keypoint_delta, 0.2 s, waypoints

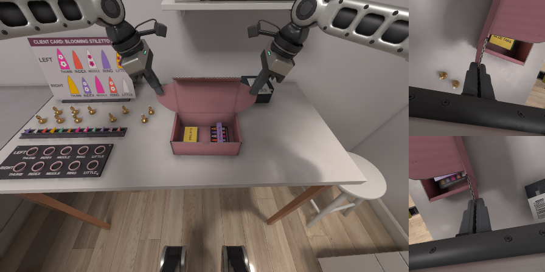R 151 277 415, -31 95 8, 14 -4 99, 2. L -139 276 419, 31 95 7, 11 4 -99, 2. Base. Head 0 50. Camera 450, 0 77 64, 100 0 0

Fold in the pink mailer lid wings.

R494502479501500523508500512 L506502479498499522491499511 B500500500 E500495
